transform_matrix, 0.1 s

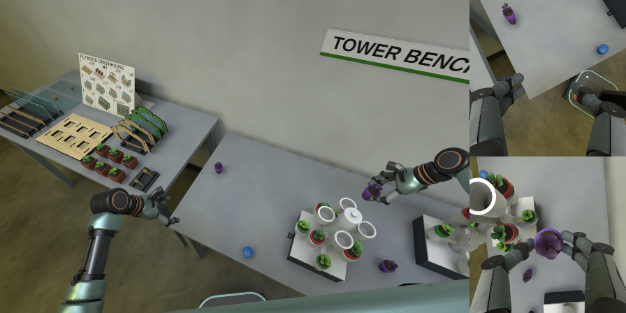R 423 -521 1000, 20 32 -93, 85 -53 0, 39, tips 0 -28 145, 12 28 147, -12 28 147. L 451 199 928, 25 -43 -87, -87 -50 0, 76, tips 0 47 145, 12 -45 147, -12 -46 147. Base. Head -5 52. Camera 127 -8 1634, 61 -5 -79, -9 -100 0
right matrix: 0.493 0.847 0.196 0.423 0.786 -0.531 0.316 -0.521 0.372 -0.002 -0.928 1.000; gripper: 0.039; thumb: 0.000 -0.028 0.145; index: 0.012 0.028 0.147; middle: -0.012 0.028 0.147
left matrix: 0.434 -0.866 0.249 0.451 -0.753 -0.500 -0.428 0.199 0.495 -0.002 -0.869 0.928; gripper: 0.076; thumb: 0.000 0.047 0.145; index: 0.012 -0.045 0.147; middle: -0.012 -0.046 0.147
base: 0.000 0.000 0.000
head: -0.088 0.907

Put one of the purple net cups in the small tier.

right matrix: 0.235 0.968 0.091 0.426 0.898 -0.252 0.362 -0.485 0.373 -0.003 -0.928 1.039; gripper: 0.024; thumb: 0.000 -0.020 0.143; index: 0.012 0.021 0.145; middle: -0.012 0.021 0.145
left matrix: 0.434 -0.866 0.249 0.451 -0.752 -0.500 -0.429 0.199 0.496 -0.001 -0.868 0.928; index: 0.012 -0.046 0.147; middle: -0.012 -0.045 0.146
